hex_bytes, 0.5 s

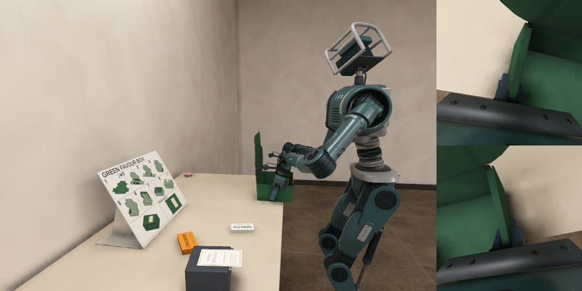R 316 463 1481, -35 93 9, 26 0 96, 9. L 248 464 1245, -33 94 8, 27 1 96, 9. Base. Camera 1266, -1 16 99, 100 4 0

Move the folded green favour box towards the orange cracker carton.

A387F57CE8138097D4F0B9F77ED7567FB7F57BFEFD800800800
